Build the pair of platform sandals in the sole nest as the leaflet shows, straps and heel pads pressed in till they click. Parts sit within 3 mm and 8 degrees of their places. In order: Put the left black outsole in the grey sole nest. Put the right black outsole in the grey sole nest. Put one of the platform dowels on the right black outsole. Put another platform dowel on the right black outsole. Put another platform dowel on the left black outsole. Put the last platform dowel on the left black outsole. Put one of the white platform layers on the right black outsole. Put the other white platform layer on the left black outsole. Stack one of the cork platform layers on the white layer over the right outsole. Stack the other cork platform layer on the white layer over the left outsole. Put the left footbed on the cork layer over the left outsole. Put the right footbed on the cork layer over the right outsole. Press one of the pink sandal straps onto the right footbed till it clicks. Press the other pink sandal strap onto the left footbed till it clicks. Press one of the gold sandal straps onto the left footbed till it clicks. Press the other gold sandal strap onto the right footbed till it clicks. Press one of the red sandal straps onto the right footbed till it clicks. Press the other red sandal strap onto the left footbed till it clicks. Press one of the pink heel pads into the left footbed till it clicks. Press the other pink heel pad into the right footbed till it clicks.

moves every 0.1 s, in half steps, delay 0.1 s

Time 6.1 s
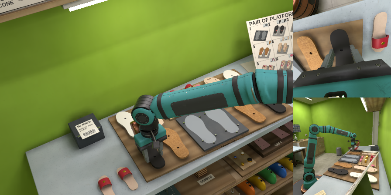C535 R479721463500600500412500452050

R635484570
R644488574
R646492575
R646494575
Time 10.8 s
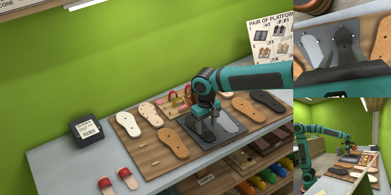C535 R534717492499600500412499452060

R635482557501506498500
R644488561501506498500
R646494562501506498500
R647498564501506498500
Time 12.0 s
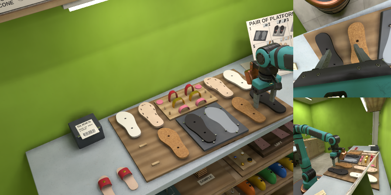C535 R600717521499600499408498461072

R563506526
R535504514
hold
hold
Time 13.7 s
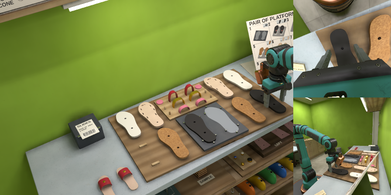C535 R611722526500600500407500463072

hold
R501502498500500500460
R501500498500500500460
R501498498500500500460
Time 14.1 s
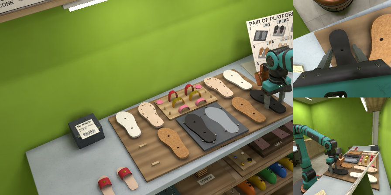C535 R611724526500600500407500463053

R501498498500500500490
R501496498500500500490
R501490498500500500490
R497482497500500500490
R480476490
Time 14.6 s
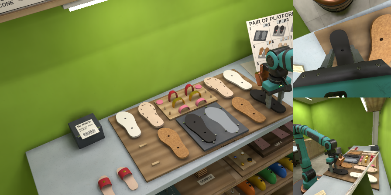C535 R611724526500600500407500463050

R458472481
R420474463
R386478450
R363484438
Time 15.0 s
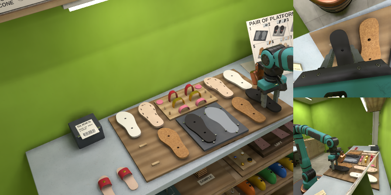C535 R603720522500600500407501463050

R352488434
R350492433
R350496433
R359498437
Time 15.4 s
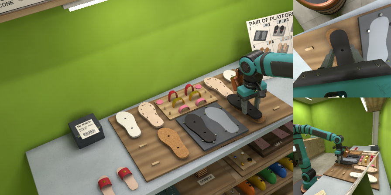C535 R579718512501600501407501463050

R372500442
R400500453
R427502466
R458502481
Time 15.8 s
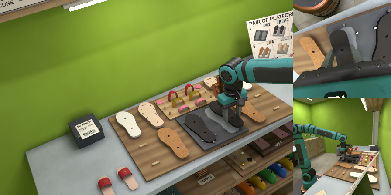C535 R559719504501600500407501463050

R480502490
hold
hold
hold
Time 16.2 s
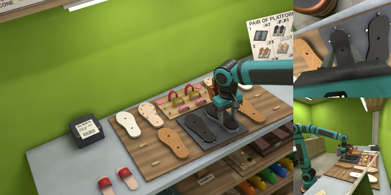C535 R555719502500600500407500463050

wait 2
R503502499
R503506499502498501500
R503510499
R503512499
R501512498
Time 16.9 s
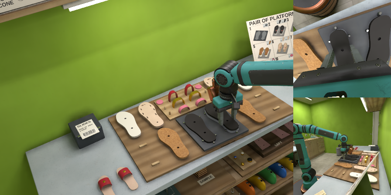C535 R556720502500600500407500462050

R501512498
R500508500
hold
hold
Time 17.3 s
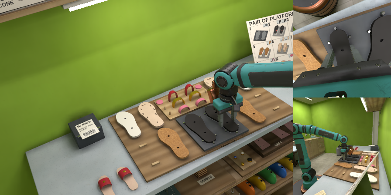C535 R555723502500600501408500462050

hold
R503500499500500500510
hold
hold
hold
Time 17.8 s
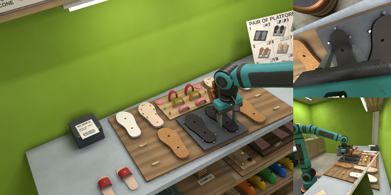C535 R556723502500600501408500462060

R501496498
R501486498
R499472502
R497460523
R493454549500498500500
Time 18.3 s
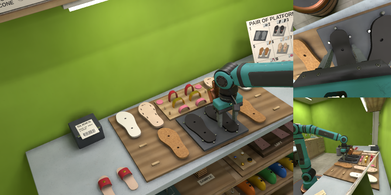C535 R556721502500600501408500462060

R485460593
R476468631500496500466
R473480658500496500500
R472490668500494500500
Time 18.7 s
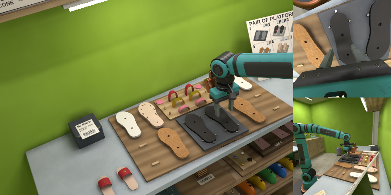C535 R553715514500600500408500461045

R474500661500494500500
R477504647
R481508614502496501500
R487508582
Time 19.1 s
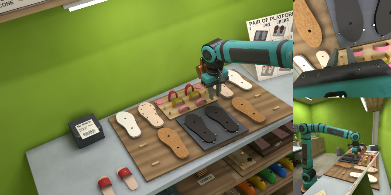C535 R549714541500600499409500458026

R492508545502498501500
R497508521
hold
hold
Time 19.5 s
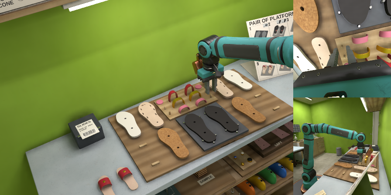C535 R547716551500600500410500457026

hold
hold
hold
R501508498
R501518498
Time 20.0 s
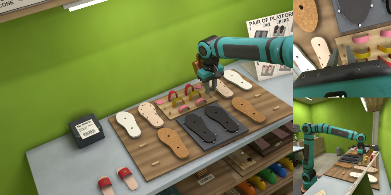C535 R547717552500600500410500457026

R501528498
R501528498
R502522496
R502514496
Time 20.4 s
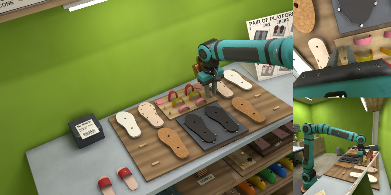C535 R547721552500600500410500457026

R501506498
R501502498500500500474
hold
hold
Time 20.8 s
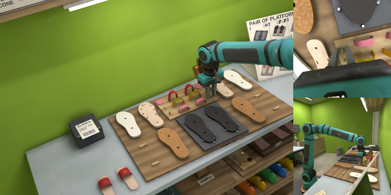C535 R547723551500600500410500457011

hold
hold
R501492498
R501484498
R501474498
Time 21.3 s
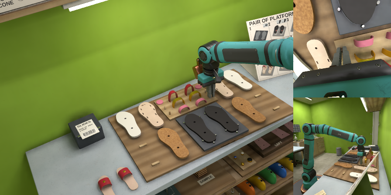C535 R547722551500600500410500457006

R500466496
R500466478
R501468452
R500472411
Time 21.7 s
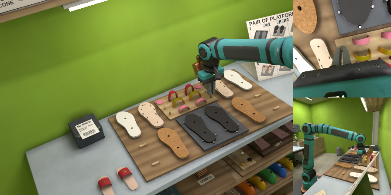C535 R547718550500600500410500457006

R501476377
R502484361
R502490366
R502496393
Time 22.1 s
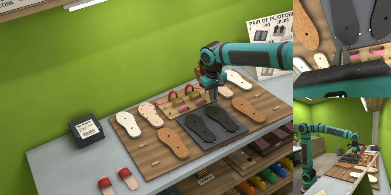C535 R547714531500600501410500457006

R500500420
R502502454
R501504479
R502502492
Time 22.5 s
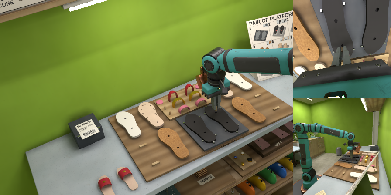C535 R547715519500600500410500457006

hold
hold
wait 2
R500502500
R500506500
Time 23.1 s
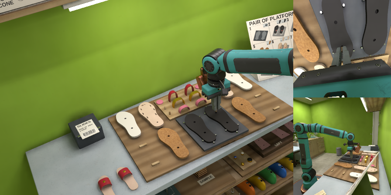C535 R547715519500600500410500457006

R500510500
R501512498
R501512498
R501512498
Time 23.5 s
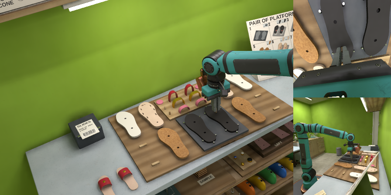C535 R547717519500600500410500457006

hold
hold
hold
R501500498500500500510
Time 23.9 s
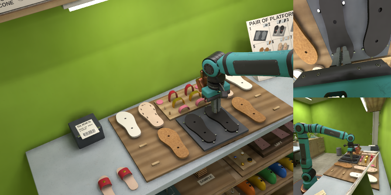C535 R547718519500600500410500457006

hold
hold
hold
R503494499
R503482499
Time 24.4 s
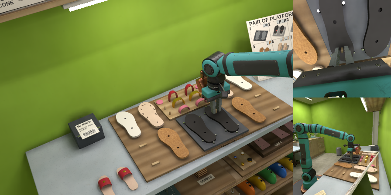C535 R547719519500600500410500457016

R502466501
R499448515
R497440539
R492450574
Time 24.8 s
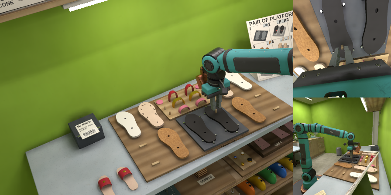C535 R547715519500600500410500457016

R490470604500500500509
R487492625
R486508633
R487522631
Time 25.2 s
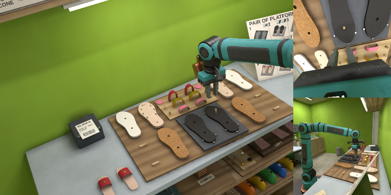C535 R545709536500600500410499457025

R487530625
R489532606
R493530585
R495524553
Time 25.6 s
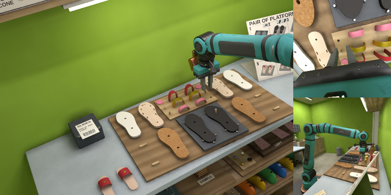C535 R543714556500600499410499457025

R497516530
hold
hold
hold
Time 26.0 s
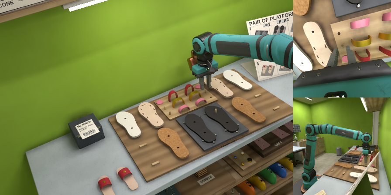C535 R542717562500600500410500457025

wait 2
R501508498
R501518498
R501526498
R501526498
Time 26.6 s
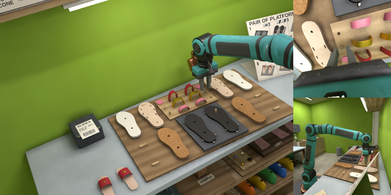C535 R542719562500600500410500457025

R501520498
R501514498
hold
R501502498500500500475
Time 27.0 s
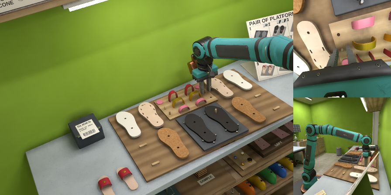C535 R542722562500600500410500457025

hold
hold
hold
hold
hold
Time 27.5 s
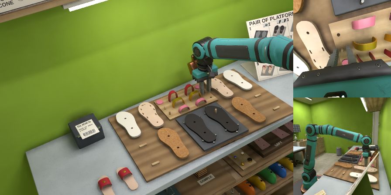C535 R542723562500600500410500457025

hold
hold
R501496498
R501492498
R501484498
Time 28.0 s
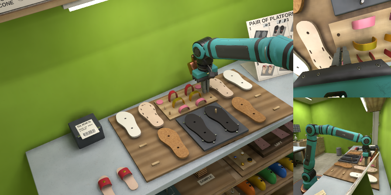C535 R542723562500600500410500457006

R499474497
R501466494
R505458476
R511456450
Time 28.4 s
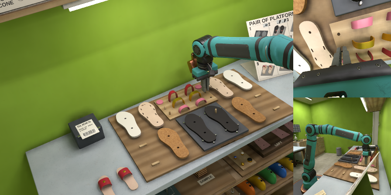C535 R542720562500600500410500457006

R520456407
R528458372
R535462348
R537468338
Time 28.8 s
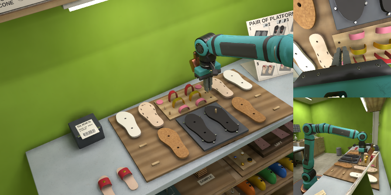C535 R545713550500600500410500457006

R536478336
R536490336
R535506344
R532518358
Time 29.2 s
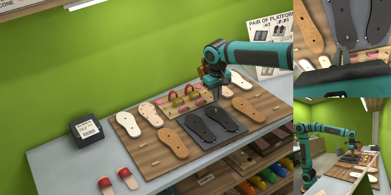C535 R550709524500600500410500457006

R525528388
R518530420
R511526454
R507516477
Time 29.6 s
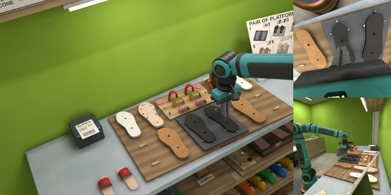C535 R555713504500600500410500457006

R502508490
R502502496
hold
hold
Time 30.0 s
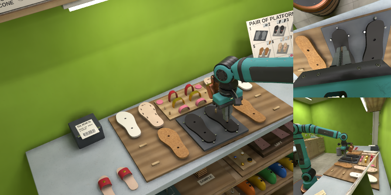C535 R555715501500600500410500457006

hold
R503500499
R502504501
R502510501
R500512500501500498500
R501514498
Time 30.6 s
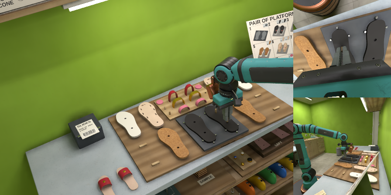C535 R555716501500600500410500457006

R501512498
hold
hold
hold
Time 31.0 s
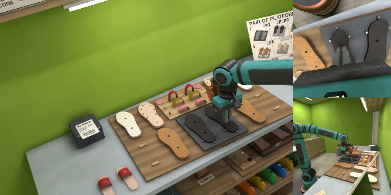C535 R555718501501600500410500457006

hold
hold
R503500499
hold
hold
R503500499500500500510
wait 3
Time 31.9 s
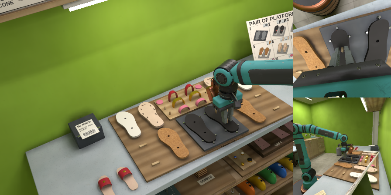C535 R555719501500600500410500457016

R501490498
R501474498
R491458505
R475442515
R444442533
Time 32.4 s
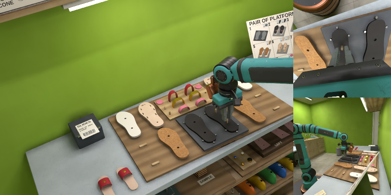C535 R555715502500600500410500457016

R408452554
R381468569500500500509
R366484578
R362496581
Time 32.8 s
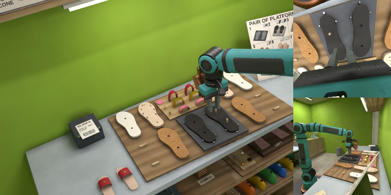C535 R540707510501600500410501457025

R362506580
R362514580
R360520580
R366526578
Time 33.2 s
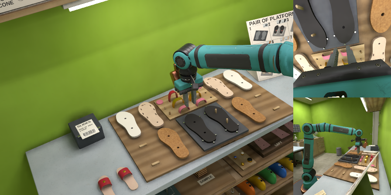C535 R517708524501600500410501457025

R374528573
R395530563
R420528546
R449524529501500503500
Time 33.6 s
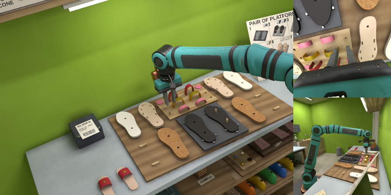C535 R497713535501600500410501457025

R473516514
R491510505
hold
hold
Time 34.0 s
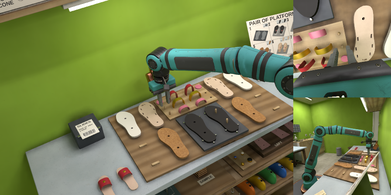C535 R492716538500600500410500457025

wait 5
R501496498
hold
hold
R503506499
R503516499
R502524501
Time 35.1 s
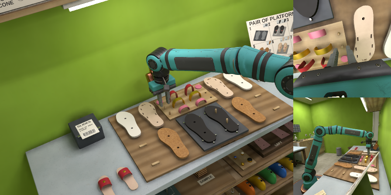C535 R492717538500600500410500457025

R500526500
R500522500
R501514498
R503506499
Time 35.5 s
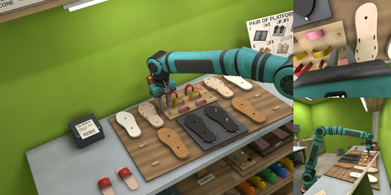C535 R492721538500600500410500457025

R503502499500500500475
hold
hold
hold
